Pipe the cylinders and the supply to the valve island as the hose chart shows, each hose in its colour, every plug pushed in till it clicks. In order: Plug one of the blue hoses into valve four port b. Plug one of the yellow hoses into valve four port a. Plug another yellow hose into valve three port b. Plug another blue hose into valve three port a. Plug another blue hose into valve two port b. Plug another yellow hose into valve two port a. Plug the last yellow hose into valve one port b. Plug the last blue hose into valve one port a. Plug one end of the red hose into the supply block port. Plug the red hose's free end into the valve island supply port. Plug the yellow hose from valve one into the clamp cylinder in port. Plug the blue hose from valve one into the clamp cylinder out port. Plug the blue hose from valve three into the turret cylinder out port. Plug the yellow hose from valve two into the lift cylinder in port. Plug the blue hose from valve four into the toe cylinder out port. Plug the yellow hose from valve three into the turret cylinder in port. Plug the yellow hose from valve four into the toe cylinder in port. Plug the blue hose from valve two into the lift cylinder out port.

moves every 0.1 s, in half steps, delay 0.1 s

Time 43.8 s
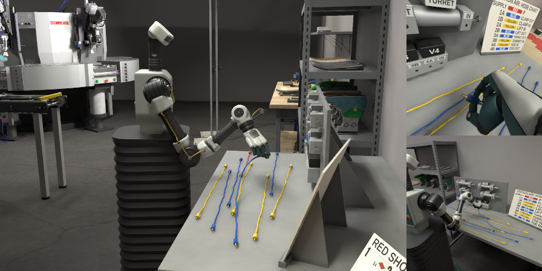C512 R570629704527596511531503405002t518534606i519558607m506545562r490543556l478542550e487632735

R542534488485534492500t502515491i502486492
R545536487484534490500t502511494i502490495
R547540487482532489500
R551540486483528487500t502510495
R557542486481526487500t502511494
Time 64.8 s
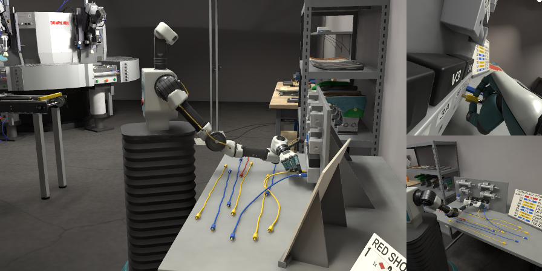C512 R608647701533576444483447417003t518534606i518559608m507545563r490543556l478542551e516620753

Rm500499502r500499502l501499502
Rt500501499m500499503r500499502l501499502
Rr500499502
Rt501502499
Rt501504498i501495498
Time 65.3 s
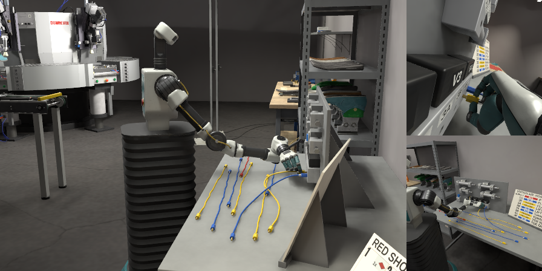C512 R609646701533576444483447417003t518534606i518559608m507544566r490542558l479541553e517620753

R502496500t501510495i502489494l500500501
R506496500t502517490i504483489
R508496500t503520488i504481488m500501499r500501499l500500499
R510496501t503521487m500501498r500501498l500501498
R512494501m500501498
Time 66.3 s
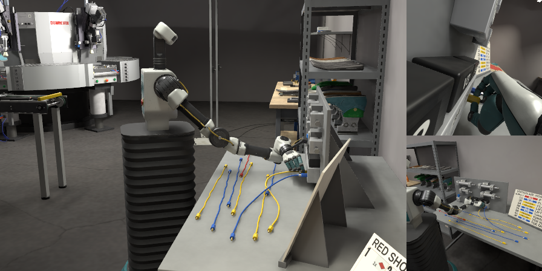C512 R612647701533576444482447417001t516535605i518558608m507545563r489543556l478542551e521616754

R516494502502498499500
Rt505519489i505480487l500500499
hold
hold
R504494501
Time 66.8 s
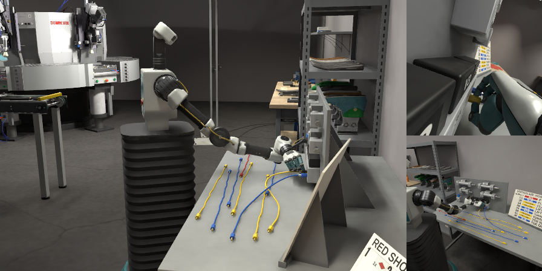C512 R612647701534576445482448417001t514536605i518558608m507545563r489543556l478542551e522615754

R496494501
R491494502
R491494504
hold
R493494504t503516491i503483489m500500499
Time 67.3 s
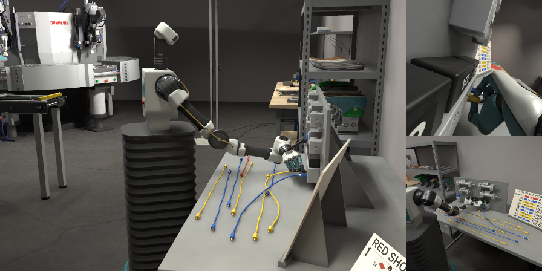C512 R612647701534576445483448417001t516535605i518558608m507545563r489543556l478542551e519617754

hold
Rt503518490i504482488
Rt502515492i502485491
R498496501t500505497i500494497
R500496500t500499500i500501500
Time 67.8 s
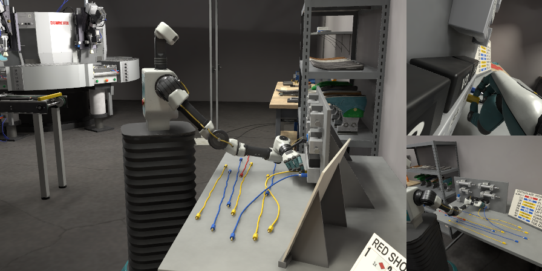C512 R611647701534576445483448417001t516535606i518557608m507545562r489543556l478542551e519618754

R500496500t500497500i500503500
R500496500t500495500i500505500
Rt501492500i500509499m500499505r500498503l501498504
Rt501493500i499507499m500498507r500499503l501499503
Rt501498501i499503500m500498508r500498506l501498506
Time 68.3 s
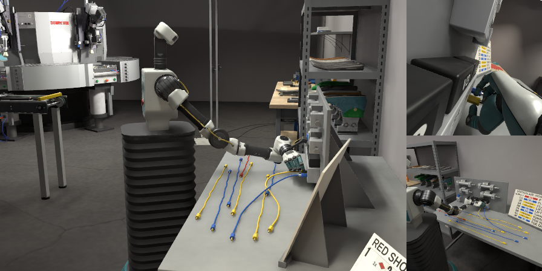C512 R612647700534576445483448417013t516527606i518566608m507544565r490542558l478540553e520617754

R495494505500498500500m500500506r500499503l500500503
R487486511503488503500i500499500m500501505r500500502l500500502
R475480518507478506500t500501500r500500502l500500502
R467476523508470508500
R466478527510466509500r500500502
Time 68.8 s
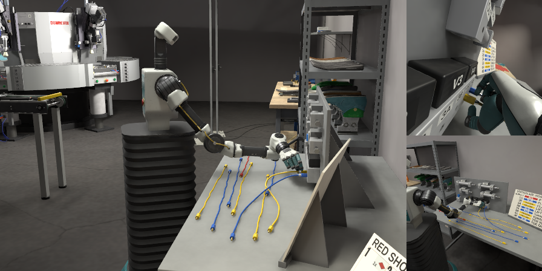C512 R609645703537579451493450414013t517527607i517567608m507544574r490541563l478540557e514622752

R469482525510464509500r500500502l501500501
R471484524512464509500l501500501
R474488522512464509500
R474488522510464509500r500499501
R472490522510464509500l500500501
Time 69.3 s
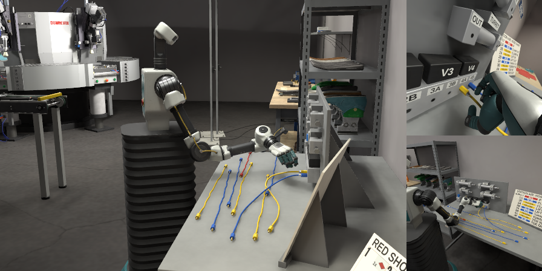C512 R602642710542586473526460412013t517527607i517567608m507544574r490541565l479539559e498630744

R472490522512464509500
R474492520512464509500
R476492521512464509500
R476494521512464511500
R474496522512462511500
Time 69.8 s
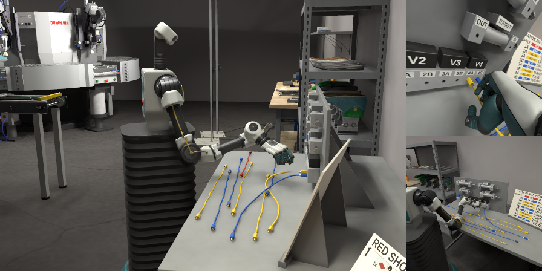C512 R595640716540592496557472423013t517527607i517567608m507544574r490540566l478539560e487630731

R474496522512462509500
R474496520512464509500
R476498521512464509500
R475500525512464509500
R473502526512464509500
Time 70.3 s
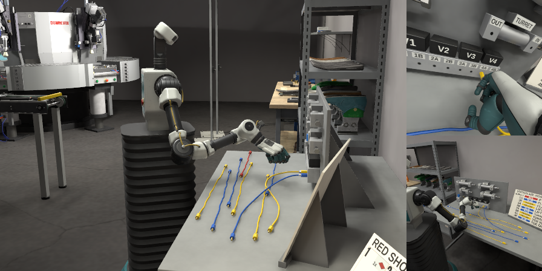C512 R588641722529594517582485444013t517527607i517567608m507544574r490540566l478539560e478621711

R473504524512464509500
R471506526512464509500
R471512526512466511500
R472524528510470509500
R475538525509478506500
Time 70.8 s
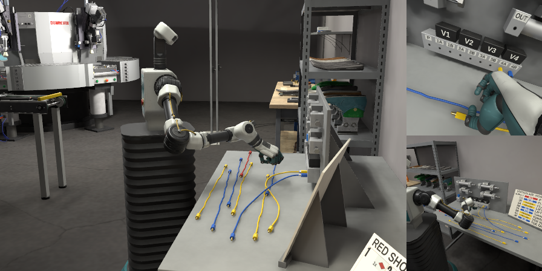C512 R579645730511593535597498474013t517527607i517567608m507544574r490540566l478539560e473601693

R483530516505488503500
R492512508
R500500502500498500500
hold
hold
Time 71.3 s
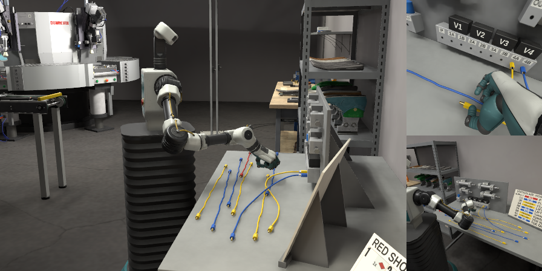C512 R577649732507592537598500480013t517527607i517567608m507544574r490540566l478539560e472603693

R500496502
hold
R500506502
R501526502500502500500
R501542502498504500500
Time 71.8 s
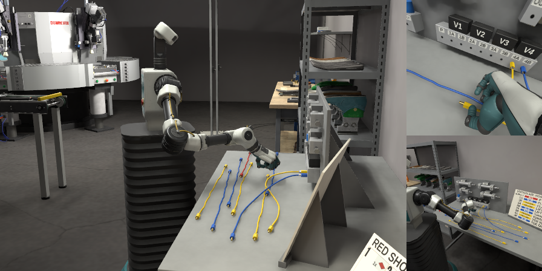C512 R577651732508592537598500480013t517527607i517567608m507544574r490540566l478539560e471606695

R500548502
R500544502
R500536502
R500524502
R500510502
